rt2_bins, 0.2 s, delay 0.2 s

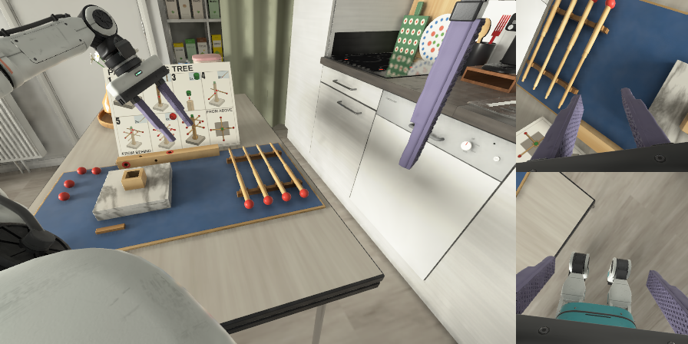R 372 22 315, 0 0 -100, 0 -100 0, 128. L 377 600 167, 34 -34 -88, -94 -14 -31, 54. Base. Head 45 36. Camera 132 62 430, 57 57 -59, 71 -71 0

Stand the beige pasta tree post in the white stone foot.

0 128 128 128 128 128 128 0 137 151 111 108 135 171 147 128 128 128 128 128
